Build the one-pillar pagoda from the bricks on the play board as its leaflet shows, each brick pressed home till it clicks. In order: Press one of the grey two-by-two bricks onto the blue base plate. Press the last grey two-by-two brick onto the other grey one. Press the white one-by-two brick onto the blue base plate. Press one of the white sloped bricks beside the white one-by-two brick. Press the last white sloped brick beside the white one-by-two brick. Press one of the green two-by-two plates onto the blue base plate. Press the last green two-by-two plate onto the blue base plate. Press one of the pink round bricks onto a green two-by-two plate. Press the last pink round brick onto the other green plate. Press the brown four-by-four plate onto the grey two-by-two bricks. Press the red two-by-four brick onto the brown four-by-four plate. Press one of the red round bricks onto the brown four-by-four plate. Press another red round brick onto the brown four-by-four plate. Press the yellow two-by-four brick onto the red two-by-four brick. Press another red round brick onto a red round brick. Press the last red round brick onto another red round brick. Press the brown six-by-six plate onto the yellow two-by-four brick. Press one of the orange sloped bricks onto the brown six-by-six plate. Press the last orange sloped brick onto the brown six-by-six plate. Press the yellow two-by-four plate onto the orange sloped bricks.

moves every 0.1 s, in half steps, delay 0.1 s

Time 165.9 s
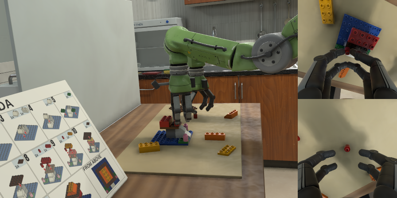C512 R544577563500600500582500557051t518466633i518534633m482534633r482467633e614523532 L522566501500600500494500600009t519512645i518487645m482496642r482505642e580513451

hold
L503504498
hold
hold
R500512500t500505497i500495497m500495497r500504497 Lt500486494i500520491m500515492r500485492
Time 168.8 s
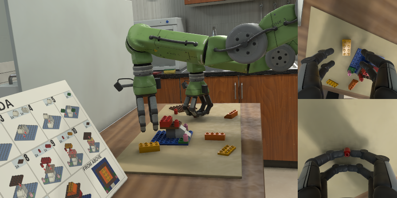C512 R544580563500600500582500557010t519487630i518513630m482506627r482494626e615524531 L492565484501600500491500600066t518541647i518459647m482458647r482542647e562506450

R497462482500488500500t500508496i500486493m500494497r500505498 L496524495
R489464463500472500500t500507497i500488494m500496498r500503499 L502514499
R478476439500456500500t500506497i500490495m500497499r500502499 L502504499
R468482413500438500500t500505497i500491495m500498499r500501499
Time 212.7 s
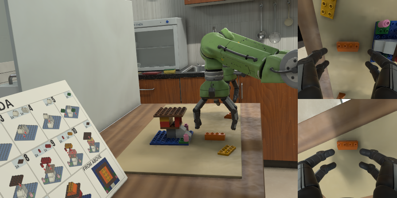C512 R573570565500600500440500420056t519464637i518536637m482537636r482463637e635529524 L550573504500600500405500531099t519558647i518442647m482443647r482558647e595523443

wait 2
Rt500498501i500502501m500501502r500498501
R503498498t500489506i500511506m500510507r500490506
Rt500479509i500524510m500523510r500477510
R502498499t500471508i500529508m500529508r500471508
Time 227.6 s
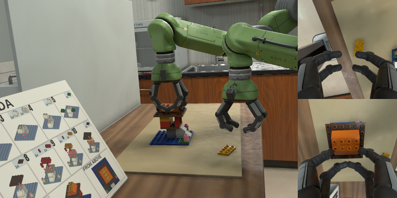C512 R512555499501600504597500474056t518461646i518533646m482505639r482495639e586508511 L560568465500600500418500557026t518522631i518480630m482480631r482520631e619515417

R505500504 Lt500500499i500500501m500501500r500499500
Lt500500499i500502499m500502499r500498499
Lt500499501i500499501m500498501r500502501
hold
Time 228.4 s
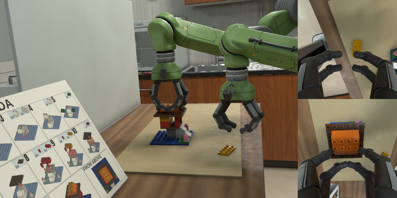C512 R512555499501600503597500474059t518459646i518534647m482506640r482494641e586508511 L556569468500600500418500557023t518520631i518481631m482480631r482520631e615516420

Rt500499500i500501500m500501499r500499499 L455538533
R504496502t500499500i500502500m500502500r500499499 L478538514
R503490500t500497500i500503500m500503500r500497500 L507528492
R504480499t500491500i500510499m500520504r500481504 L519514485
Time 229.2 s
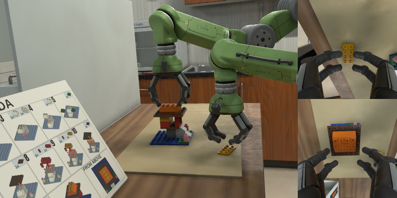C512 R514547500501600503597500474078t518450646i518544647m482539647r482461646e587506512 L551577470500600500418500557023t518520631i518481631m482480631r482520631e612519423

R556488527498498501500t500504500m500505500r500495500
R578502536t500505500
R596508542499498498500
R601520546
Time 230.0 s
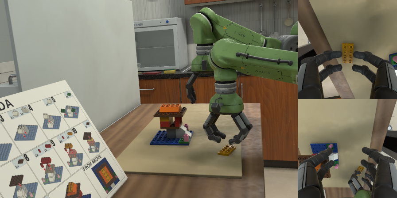C512 R549557516499600500597501475072t518456646i518544647m482544647r482456646e622520520 L551577470500600500418500557023t518520631i518481631m482480631r482520631e612519423

R538558516
R519544508
R507528502
R502514499
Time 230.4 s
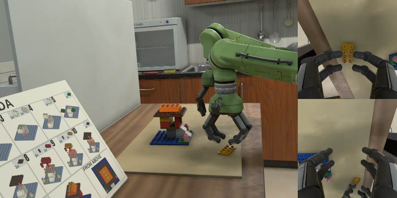C512 R554567519500600500597500475072t518456646i518544647m482544647r482456646e628525521 L551577470500600500418500557023t518520631i518481631m482480631r482520631e612519423

hold
hold
R503500500
hold
L503502500
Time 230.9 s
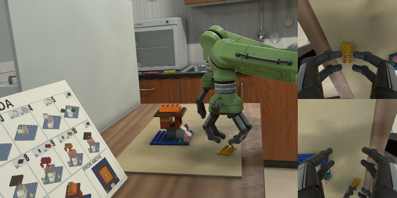C512 R554568519500600500597500475072t518456646i518544647m482544647r482456646e628525521 L551577470500600500418500557023t518520631i518481631m482480631r482520631e612519423

L503514500
L501522502
L501520502
L502516499
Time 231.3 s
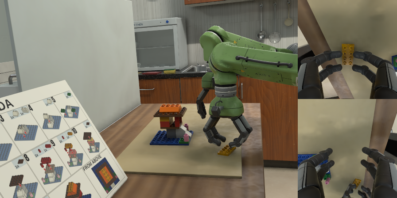C512 R554568519500600500597500475072t518456646i518544647m482544647r482456646e628525521 L551581471500600500418500557023t518520631i518481631m482480631r482520631e612520423

L502510499
L502506499
hold
hold
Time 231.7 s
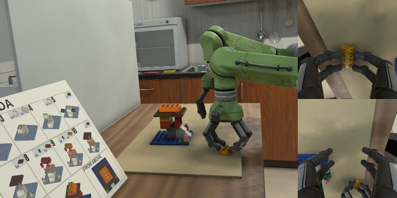C512 R554568519500600500597500475072t518456646i518544647m482544647r482456646e628525521 L551583471500600500418500557023t518520631i518481631m482480631r482520631e612521423

Lt500498500i500501500m500501500r500499500
L503500500t500494500i500505500m500505500r500495500
Lt500495500
Lt500496500i500505500m500505500r500495500
Lt500500498i500503498m500503498r500498498
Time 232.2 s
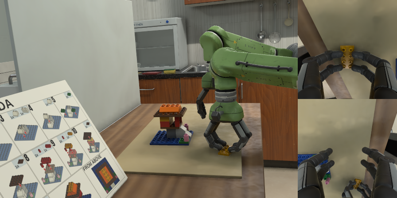C512 R554568519500600500597500475072t518456646i518544647m482544647r482456646e628525521 L551583471500600500418500557017t518516631i518483632m482482631r482517631e612521423

Lt500498497i500506496m500506496r500494496
L502500499
L500494500r500494497
L500488500
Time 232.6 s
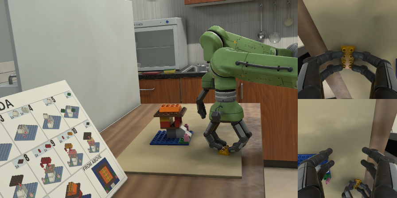C512 R554568519500600500597500475072t518456646i518544647m482544647r482456646e628525521 L551583471500600500418500557017t518517630i518484630m482482631r482518631e612521423

L503482500t500498499i500503499m500504498r500496498
L504476499
L500470500
L492464509500508500500
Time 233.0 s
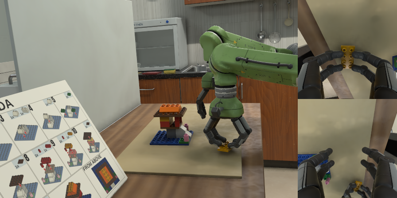C512 R554568519500600500597500475072t518456646i518544647m482544647r482456646e628525521 L551579471500600500418500557017t518517630i518484630m482482631r482518631e612519423

L482458519499518498500
L465444537499536498500
L446428554500552500500
L430414572500568500500
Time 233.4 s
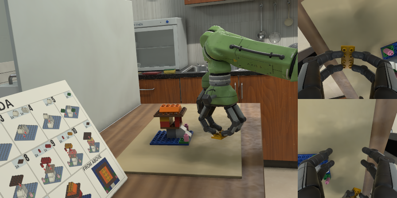C512 R554568519500600500597500475072t518456646i518544647m482544647r482456646e628525521 L543566478500600500435500576017t518517630i518484631m482482631r482518631e602516431

L418408584500580500500m500505498r500495498
L413422587500584500500i500504498r500494498
L417446585501582502500m500506497r500494497
L426472575501572502500
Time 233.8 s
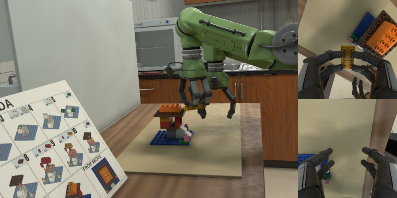C512 R554568519500600500597500475072t518456646i518544647m482544647r482456646e629525521 L527551495501600499483501599017t518517630i518484630m482482631r482518631e582503448

L440494559501560502500
L459510542502542503500
L477518523502524503500
L492514509503512500500
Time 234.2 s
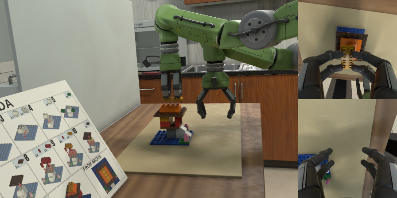C512 R554568519500600500597500475072t518456646i518544647m482544647r482456646e629525521 L515550507500600499522501597017t518517630i518484630m482482631r482518631e572498457

hold
R502498499 Lm500505498
Li500503499m500504499r500495498
hold
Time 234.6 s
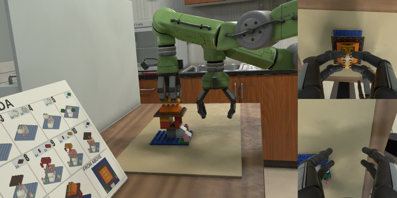C512 R554568519500600500597500475072t518456646i518544647m482544647r482456646e629525521 L514551507501600500526500597017t518517630i518484631m482482631r482518631e572499457

L502500499501500502500t500499500m500504498
L502502499501498502500
L500508500500496500500
L500512500
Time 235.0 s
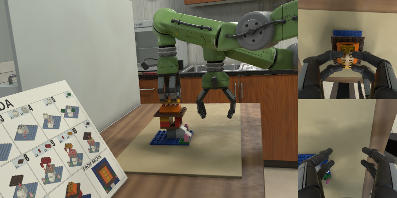C512 R554568519500600500597500475072t518456646i518544647m482544647r482456646e629525521 L514552508500600500525500597017t518517631i518484631m482482631r482518631e572499457

L502510499
L502504499
L502502499
Lt500498499i500503498m500505498r500494497
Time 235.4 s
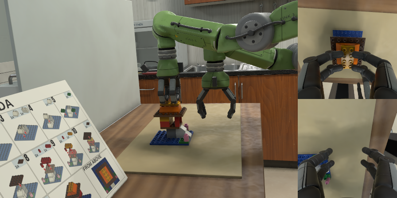C512 R554568519500600500597500475072t518456646i518544647m482544647r482456646e629525521 L514553508500600500524500597017t518517631i518484631m482482631r482518631e572500457

Li500504498
Lm500506498
L502508499
L503516498
L504526495498500497500
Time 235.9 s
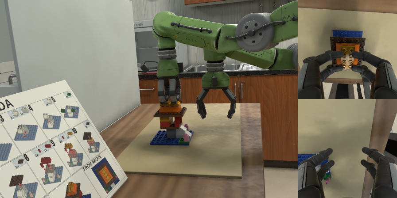C512 R554568519500600500597500475072t518456646i518544647m482544647r482456646e629525521 L514554508500600500524500597017t518517630i518484630m482482630r482518630e572500457

L505536494496500495500
L506538495496500495500
L506534495
L506524495499500498500
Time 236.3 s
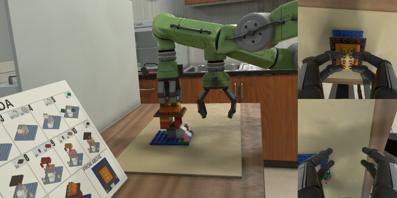C512 R554568519499600500597501475072t518456646i518544647m482544647r482456646e628525521 L514555508501600500524500597017t518517629i518484629m482482629r482518629e571500458

L503506498501500502500
L502498499501500502500
L502498499
hold
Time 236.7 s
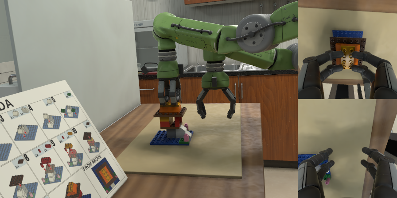C512 R554568519500600500597500475072t518456646i518544647m482544647r482456646e628525521 L514555508500600500524500597017t518517631i518484630m482482630r482518630e572500457

Lt500497498i500505498m500506498
Li500504498m500505498r500494498
L503498498t500499499i500502499m500503499r500497499
Lt500500501i500501500m500501500r500499500
L502498499t500501500i500499500m500499500r500501500
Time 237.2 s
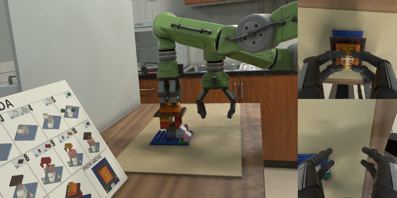C512 R554568519500600500597500475072t518456646i518544647m482544647r482456646e629525521 L514554508500600500524500597017t518517631i518484630m482483630r482518630e572500457

Lt500502500i500498500m500498500r500502500
L502496499t500503500i500497500m500497500r500503500
L502490499t500503500i500496500m500496500r500504500
L502486493500498500500t500508500i500490500m500492500r500508500
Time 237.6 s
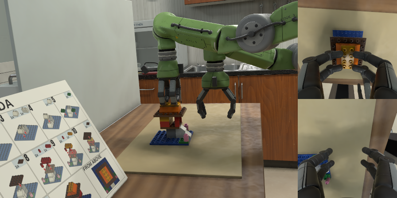C512 R554568519500600500597500475072t518456646i518544647m482544647r482456646e629525521 L514554508500600500524500597023t518520631i518481631m482480630r482521630e572500457

L501484482500496500500t500512501i500486501m500487502r500513503
L498482461500492500500t500514506i500483508m500484509r500516510
L495478435500488500500t500514512i500483514m500483514r500513513
L493472409500482500500t500510512m500489511r500509510
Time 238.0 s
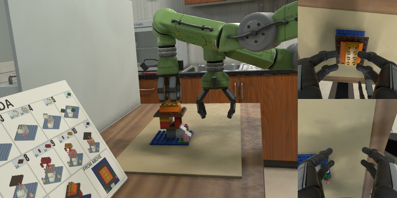C512 R554568519500600500597500475072t518456646i518544647m482544647r482456646e629525521 L513550499500600501518499598058t518537638i518462639m482462640r482538640e574500452

L493466389500476500500i500495506r500505505
L491468388497474500500t500502503r500502502
L492474402497476500500
L494482426499482498500
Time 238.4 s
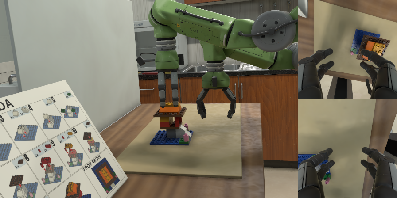C512 R554568519500600500597500475072t518456646i518544647m482544647r482456646e629525521 L512544479499600501502499600069t518542646i518457645m482457645r482543645e579499442

L498492451498488497500
L499498473497492500500t500501500
hold
L502498499
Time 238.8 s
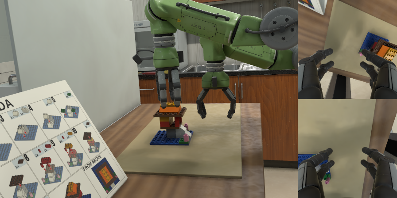C512 R554568519500600500597500475072t518456646i518544647m482544647r482456646e629525521 L511542470500600500494500600070t518543646i518457645m482457645r482543645e580499439

hold
hold
R495492506
R486486518
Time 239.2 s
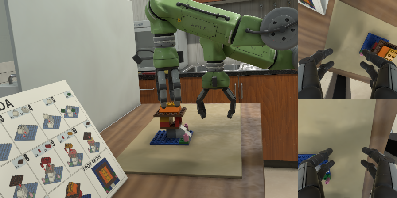C512 R554568519500600500597500475072t518456646i518544647m482544647r482456646e628525521 L511542470500600500494500600070t518543646i518457645m482457645r482543645e579498440

R477478538
R476468557
R498462575500500500500
R525462584
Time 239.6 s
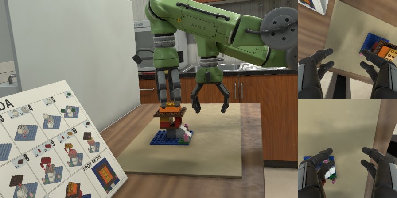C512 R550561531500600500597500475072t518456646i518544647m482544647r482456646e623522523 L510542470500600500494500600070t518543646i518457645m482457645r482543645e579498440

R554468572
R569474553
R560484532
R539492518
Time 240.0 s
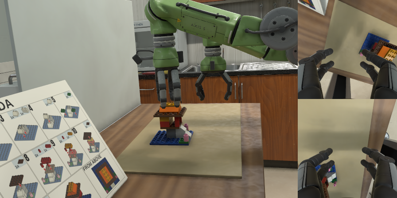C512 R562555544499600500597501475072t518456646i518544647m482544647r482456646e632519523 L511542470500600500494500600070t518543646i518457645m482457645r482543645e579498439

R518498507
R506500501
hold
hold
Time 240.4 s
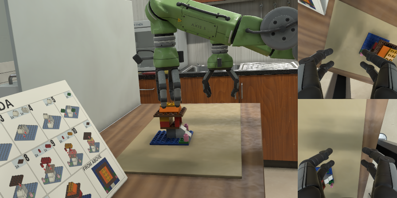C512 R564555545500600500597500475072t518456646i518544647m482544647r482456646e633519523 L510542470500600500494500600070t518543646i518457645m482457645r482543645e579498440

hold
hold
hold
R500498497
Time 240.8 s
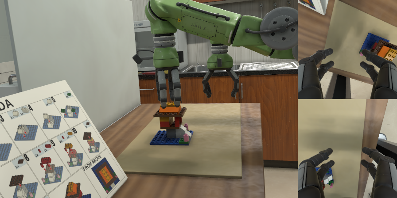C512 R564555544500600500597500475072t518456646i518544647m482544647r482456646e633519523 L511542470500600500494500600070t518543646i518457645m482457645r482543645e579498440

hold
R502500499
hold
hold
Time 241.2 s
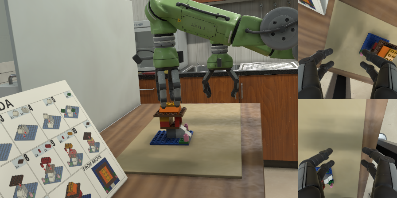C512 R564555544500600500597500475072t518456646i518544647m482544647r482456646e633519523 L511542470500600500494500600070t518543646i518457645m482457645r482543645e579498440

hold
hold
hold
hold
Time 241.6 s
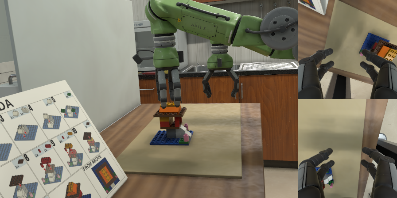C512 R564555544500600500597500475072t518456646i518544647m482544647r482456646e633519523 L511542470500600500494500600070t518543646i518457645m482457645r482543645e579498440

hold
hold
hold
hold
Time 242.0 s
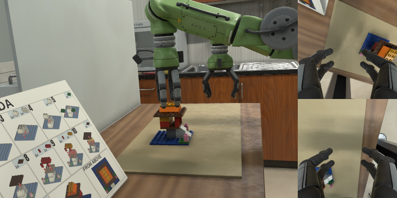C512 R564555544500600500597500475072t518456646i518544647m482544647r482456646e633519523 L511542470500600500494500600070t518543646i518457645m482457645r482543645e579498440

done
